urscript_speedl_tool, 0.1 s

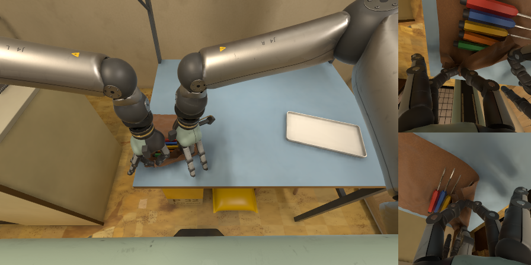R -53 533 300, -15 99 -3, 58 6 -81, 0, tips 0 -8 144, 23 94 137, 0 6 147, -23 89 140. L -134 531 254, 8 99 -12, 99 -6 14, 0, tips 0 0 143, 23 -84 143, 0 -16 145, -23 -86 142. Base. Camera 574, 0 82 57, 100 0 0

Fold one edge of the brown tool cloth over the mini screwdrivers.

speedl(in_tool([0.019, 0.004, -0.016, -0.66, 0.00, 0.09]), a=5) # right
rq_move(214) # right
set_thumb([0.000, -0.073, -0.002]) # right
set_index([0.000, 0.022, -0.022]) # right
set_middle([0.000, 0.081, 0.002]) # right
set_ring([0.000, 0.035, -0.025]) # right
speedl(in_tool([0.000, 0.000, 0.000, 0.00, 0.00, 0.00]), a=5) # left
rq_move(255) # left
set_thumb([0.000, 0.000, 0.000]) # left
set_index([0.000, 0.000, 0.000]) # left
set_middle([0.000, 0.000, 0.000]) # left
set_ring([0.000, 0.000, 0.000]) # left
set_base([0.000, 0.000, 0.00])
